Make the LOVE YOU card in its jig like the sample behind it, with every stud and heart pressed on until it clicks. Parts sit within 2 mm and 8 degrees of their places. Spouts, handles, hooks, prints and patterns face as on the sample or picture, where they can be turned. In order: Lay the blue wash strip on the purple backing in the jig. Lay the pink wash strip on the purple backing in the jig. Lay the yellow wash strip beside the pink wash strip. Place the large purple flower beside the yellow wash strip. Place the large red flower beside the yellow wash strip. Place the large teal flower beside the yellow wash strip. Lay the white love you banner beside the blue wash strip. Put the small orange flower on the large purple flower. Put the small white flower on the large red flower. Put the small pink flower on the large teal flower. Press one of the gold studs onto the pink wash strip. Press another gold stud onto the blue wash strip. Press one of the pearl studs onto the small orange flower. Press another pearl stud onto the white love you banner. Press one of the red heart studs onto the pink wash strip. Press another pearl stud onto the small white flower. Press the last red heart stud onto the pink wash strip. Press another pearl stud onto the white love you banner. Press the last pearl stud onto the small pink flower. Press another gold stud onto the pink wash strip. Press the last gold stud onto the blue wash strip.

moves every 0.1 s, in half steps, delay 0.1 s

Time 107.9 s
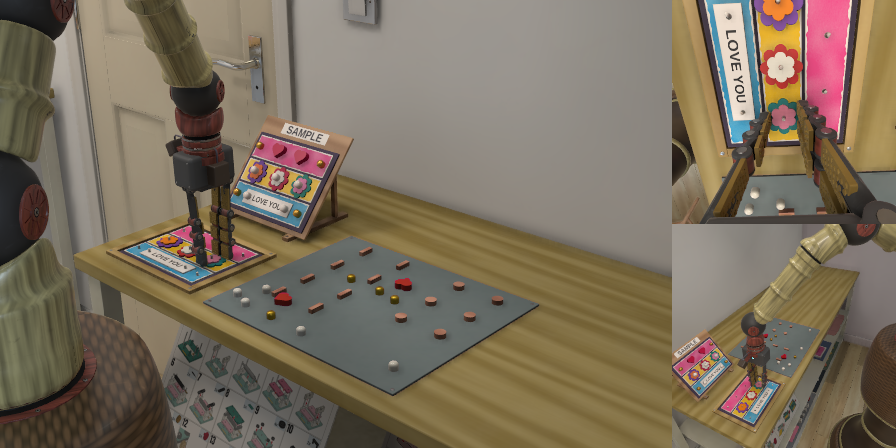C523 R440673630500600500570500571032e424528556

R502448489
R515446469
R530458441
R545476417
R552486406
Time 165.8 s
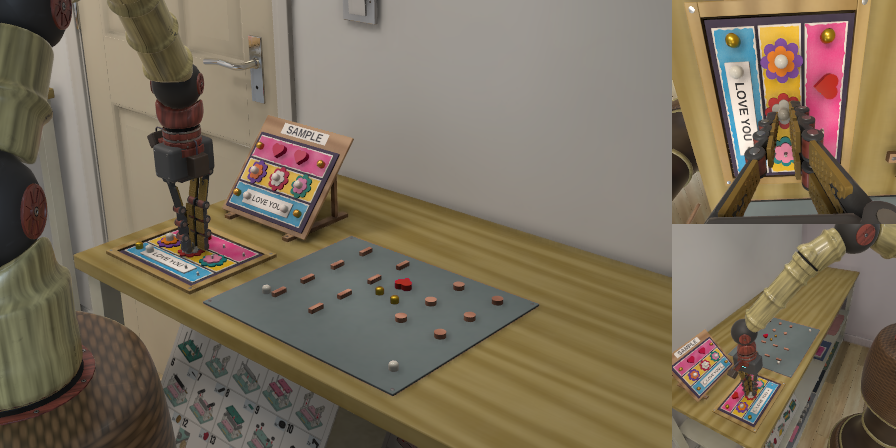C523 R431674640500600501571500571013e420534562

hold
R499510496
R499498496499500498510
R499496498500500500508
hold
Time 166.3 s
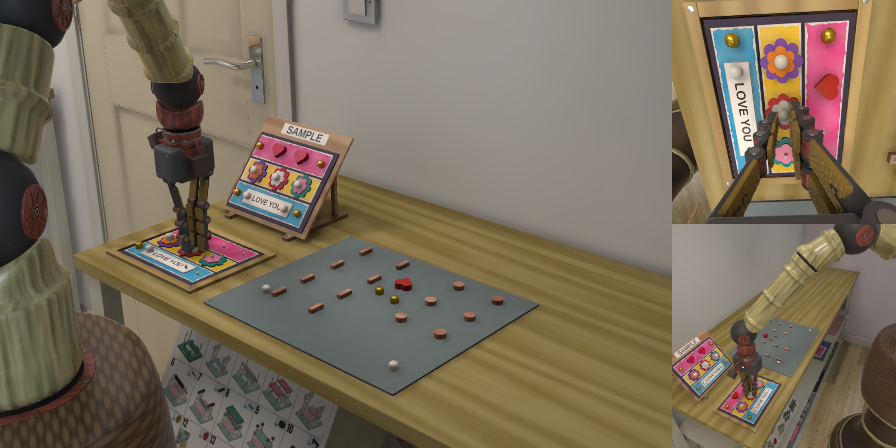C523 R431674640500600500571500571013e420534562

hold
R499494498
R499496496
hold
R499494496
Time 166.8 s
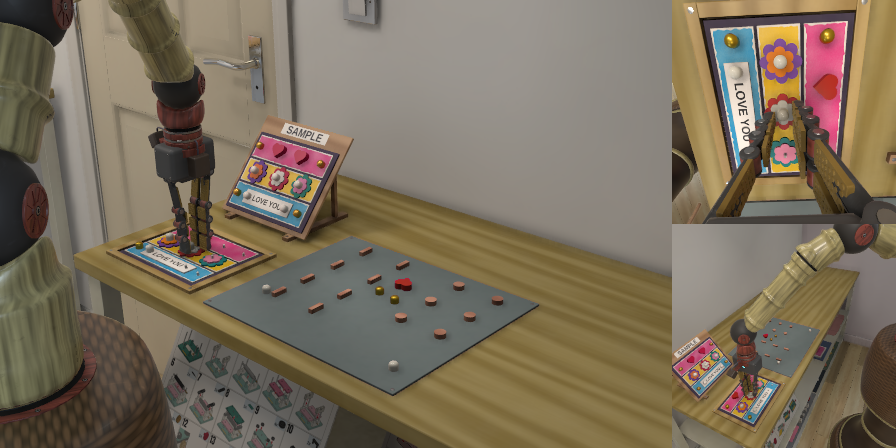C523 R431673640500600500571500571021e420533562

R499492496
R499486498
R499480498500498500500
R499472498499492498500
R499470496499484498514
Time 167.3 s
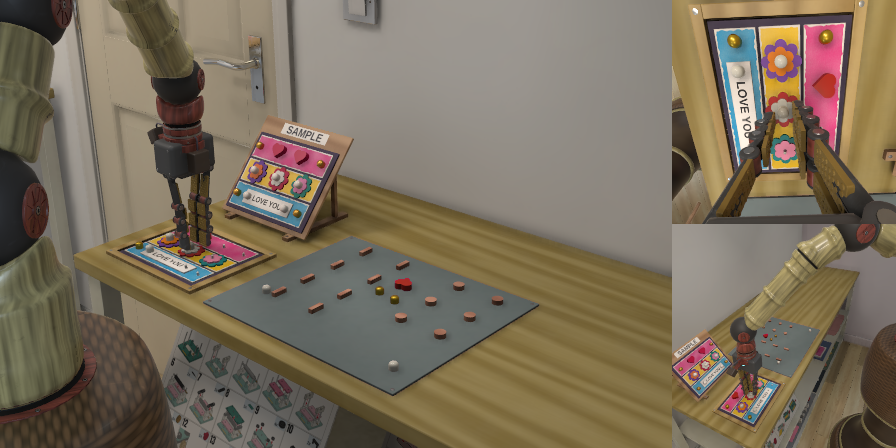C523 R431670640500600500569500572021e420531561

R502470495500472500500
R508470493500464500500
R519472489500460500500
R528476484500458500500
R538482481500458500500
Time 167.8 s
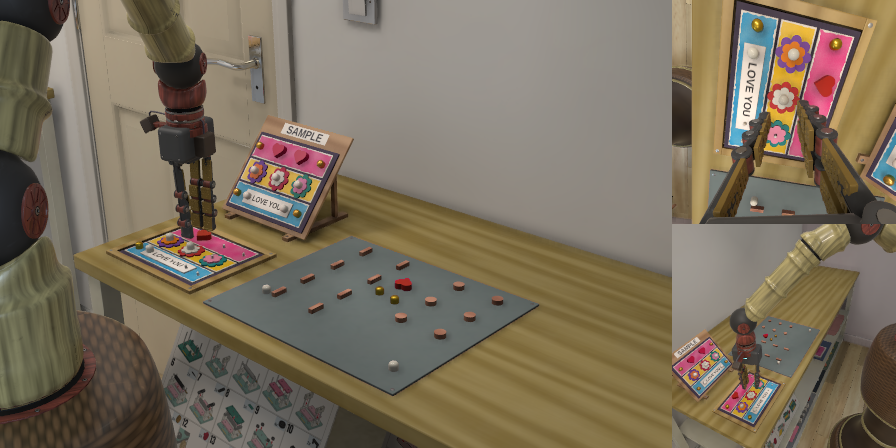C523 R435664638500600500544500590035e421527557

R544484481500460500500
R545488478500460500500
R545488476500460500500
R545488478499460498500
R547490477501460497500
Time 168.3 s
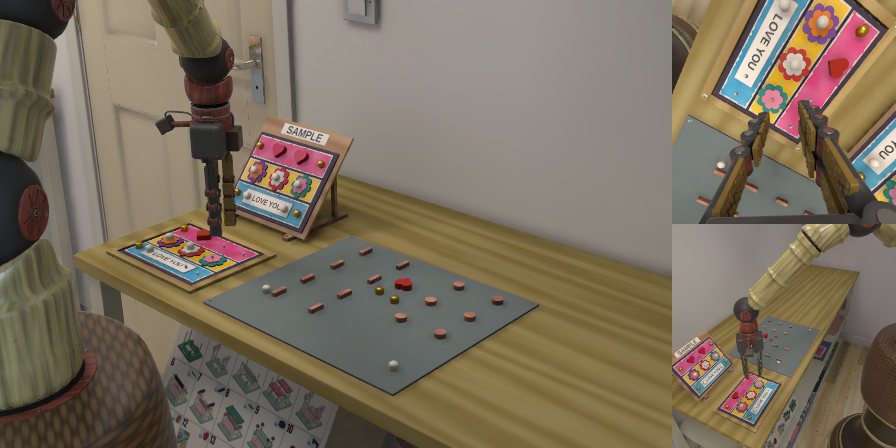C523 R447661633500600500509500600035e427524554

R547492477499458498500
R549492477500460500500
R548492479500460500500
R547494476499460498500
R547494476499458498500
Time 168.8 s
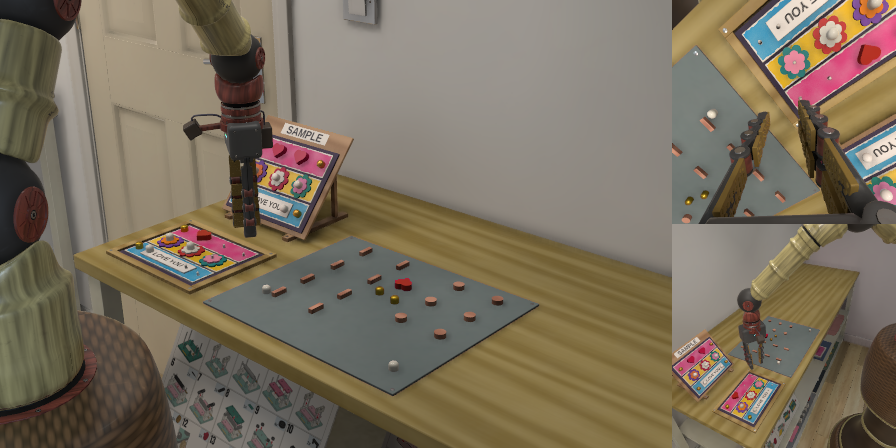C523 R458661629499600500476500597035e432523551

R547492477499460498500
R548492479500460500500
R547494477500460500500
R547496477502460499500
R547496477501460497500
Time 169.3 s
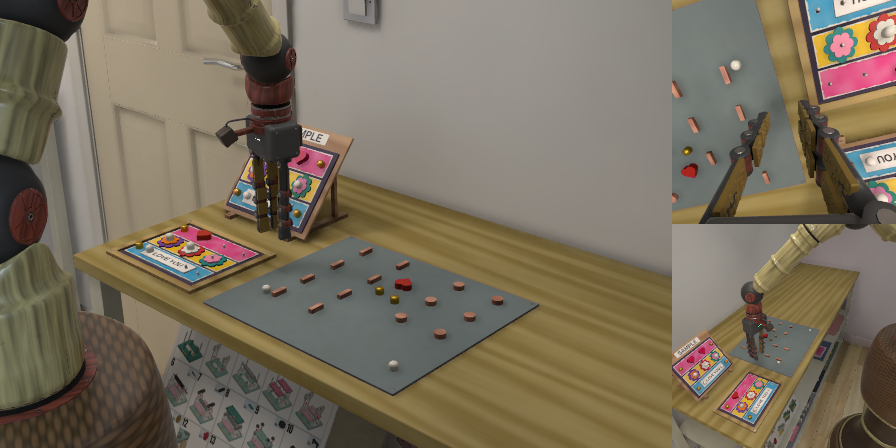C523 R470660623499600500443500582035e438522549

R547494477499458498500
R547496477499458498500
R547498477500460500500
R547498477500460500500
R547496477499460498500
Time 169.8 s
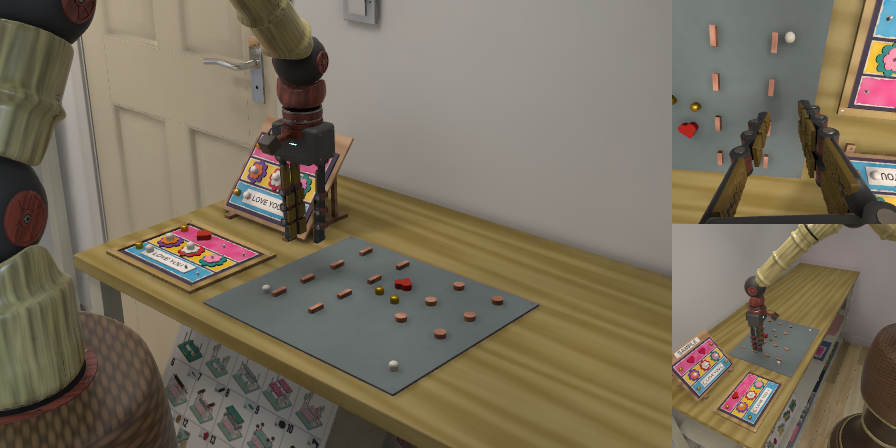C523 R484660618499600500415499553035e446523545

R547498476499460498500
R547500476499460498500
R547500476500458500500
R547500477500458500500
R547500477501460497500
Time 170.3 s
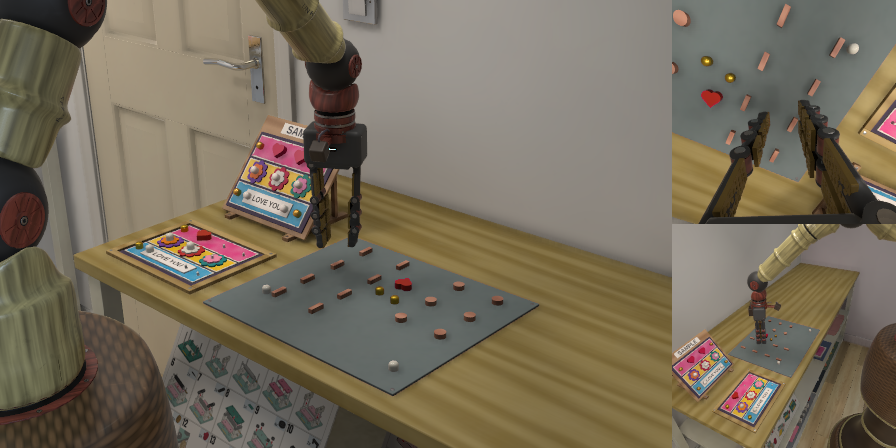C523 R497661612499600500402499519035e453524543

R547500477501460497500
R545500476499460498500
R543500479500460500500
R542502479500460500500
R542502479499460498500
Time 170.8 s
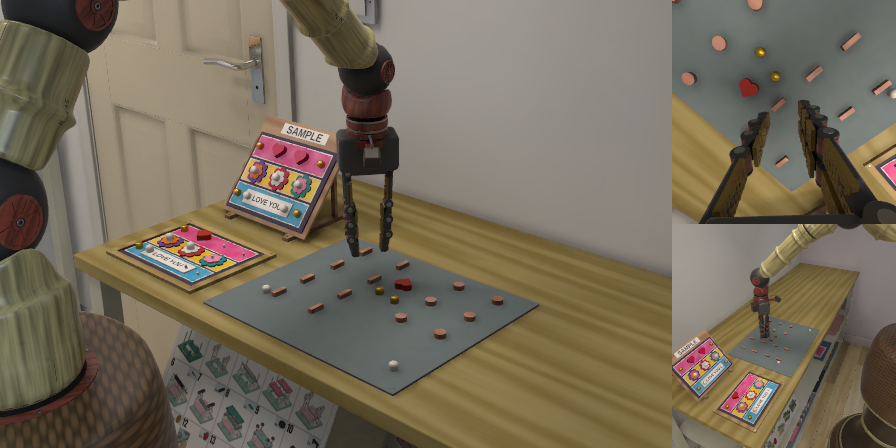C523 R509662607499600500401499483035e459526541

R540502480499458498500
R535502484501458497500
R531504485502462499500
R518502490500476500500
hold
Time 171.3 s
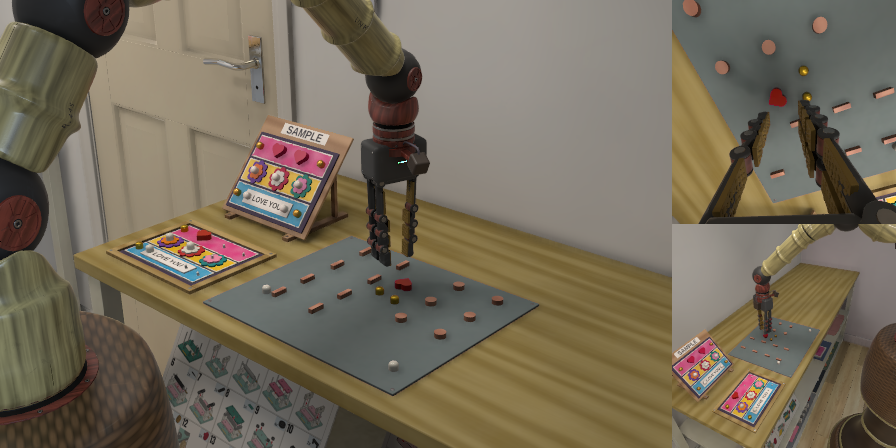C523 R517664604499600500412500453035e464529539

hold
hold
R508500493499484498500
R516506490500468500500
R516512490500460500500
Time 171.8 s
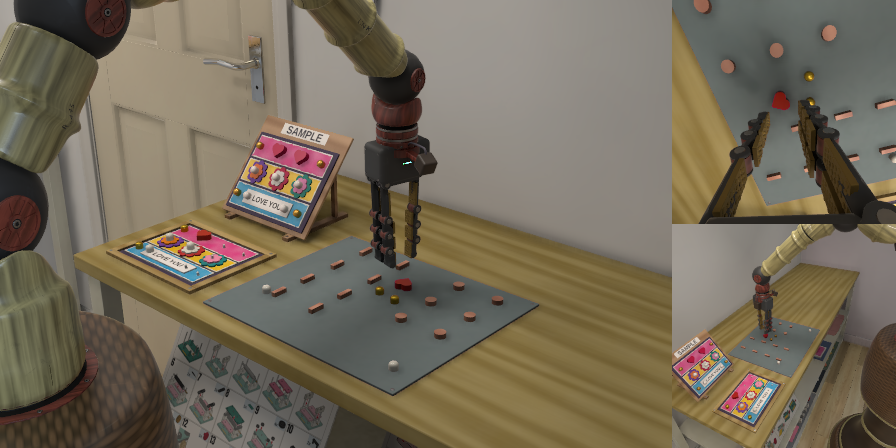C523 R518664603500600500416500446035e464529540

R510512492502460499500
R502512495502460499500
R499510498502460499500
R499508498499466498500
R499504498499476498500
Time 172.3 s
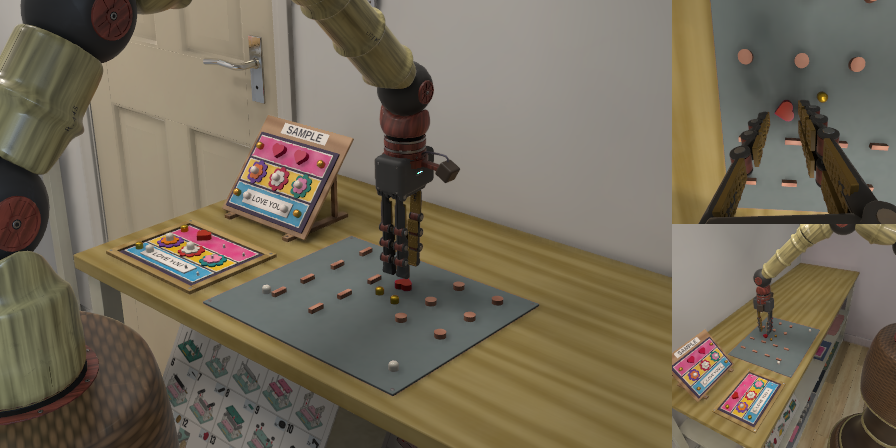C523 R520668602500600500440500420035e466532540

R499500498500488500500
hold
R499496496
hold
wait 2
R497504499
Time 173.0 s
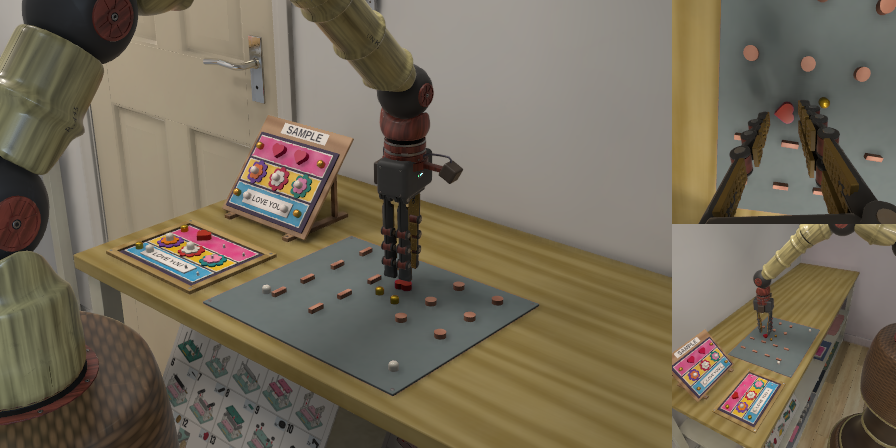C523 R520669602500600500447500415035e466532540

R497510499
R497518497
R497520499
R497518497
R499512498
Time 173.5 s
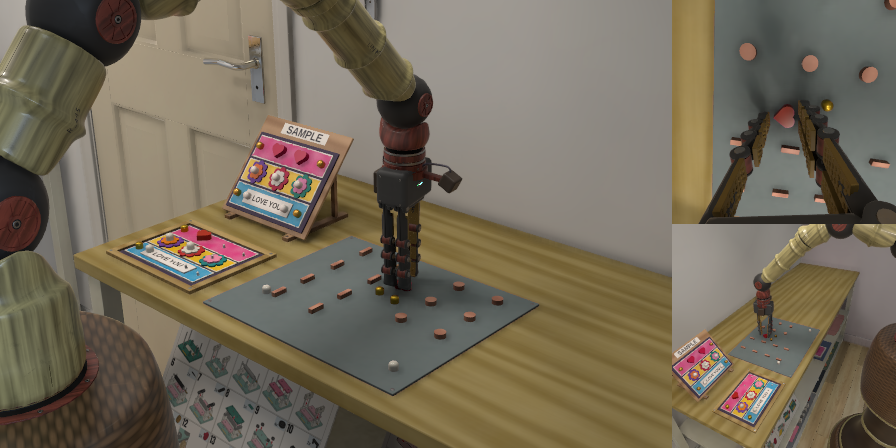C523 R520674603500600500447500415035e467535541

R499504498
hold
hold
R499496496500500500465
hold
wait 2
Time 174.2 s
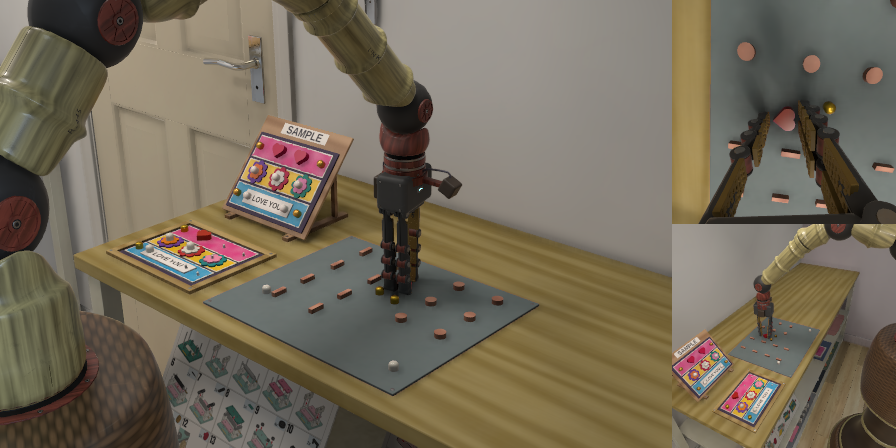C523 R520675602500600500447500415035e468536542

hold
hold
hold
hold
R497494499
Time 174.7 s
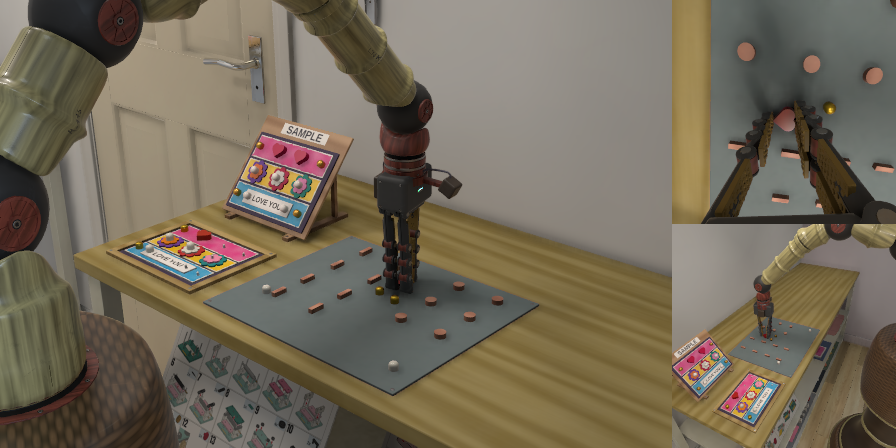C523 R520675602500600500447500415026e468536542

R497492499
R499490496
R499486496
R499480496
R499474498
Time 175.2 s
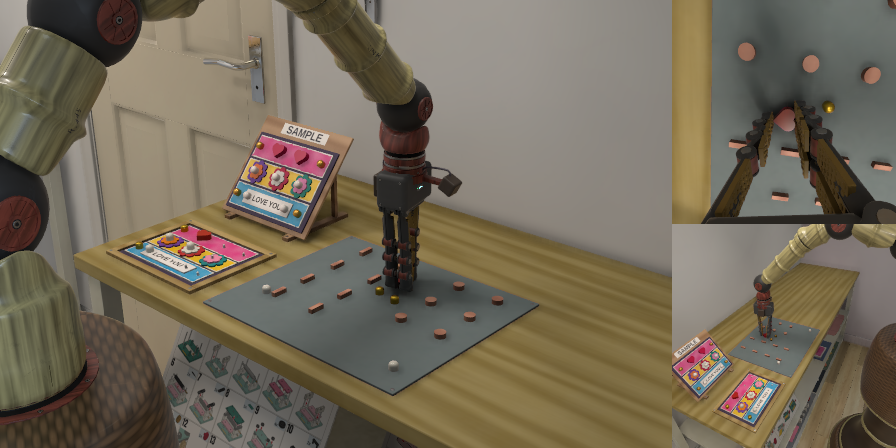C523 R520674602500600500447500415025e467535541

R497472499500504500500
R497470499500512500500
R492468501500522500500
R485468505500532500500
R476472510500538500500
